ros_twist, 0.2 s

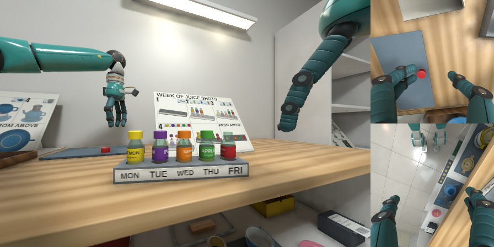R 371 14 130, 0 0 -100, 0 100 0, 126, tips 0 -75 146, 12 74 147, -12 74 147. L 297 583 128, 1 -1 -100, -60 -80 0, 61, tips 0 40 146, 12 -39 147, -12 -39 146. Base. Head 46 0. Camera 159 64 125, 70 72 0, 72 -70 0

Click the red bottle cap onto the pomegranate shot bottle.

right_twist: {linear: {x: 0.000, y: 0.000, z: 0.000}, angular: {x: 0.00, y: 0.00, z: 0.00}}
right_gripper: {position: 0.126}
right_thumb: {thumb_x: 0.000, thumb_y: 0.000, thumb_z: 0.000}
right_index: {index_x: 0.000, index_y: 0.000, index_z: 0.000}
right_middle: {middle_x: 0.000, middle_y: 0.000, middle_z: 0.000}
left_twist: {linear: {x: -0.061, y: 0.172, z: -0.080}, angular: {x: 0.00, y: 0.00, z: 0.00}}
left_gripper: {position: 0.062}
left_thumb: {thumb_x: 0.000, thumb_y: 0.000, thumb_z: 0.000}
left_index: {index_x: 0.000, index_y: 0.000, index_z: 0.000}
left_middle: {middle_x: 0.000, middle_y: 0.000, middle_z: 0.000}
cmd_vel: {linear: {x: 0.000, y: 0.000}, angular: {z: 0.00}}
head: {pan: 0.00, tilt: 0.00}
